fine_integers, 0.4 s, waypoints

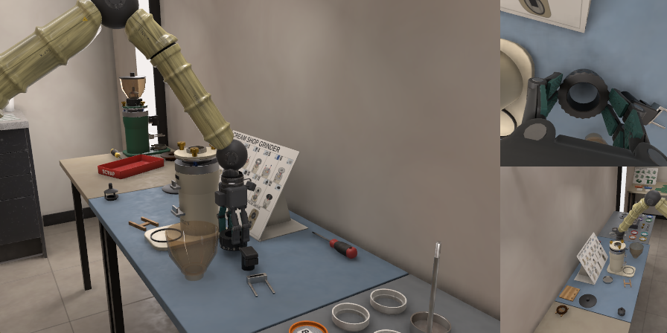R 650 -619 63, 0 0 -100, -39 -92 0, 79. Base. Camera -242 -1423 594, 74 62 -27, 64 -77 -1
65014,-61860,6272,-30780,6263,-9,7924,0,0,0

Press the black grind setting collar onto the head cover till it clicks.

64978,-61821,8295,-30791,6262,11,5002,0,0,1
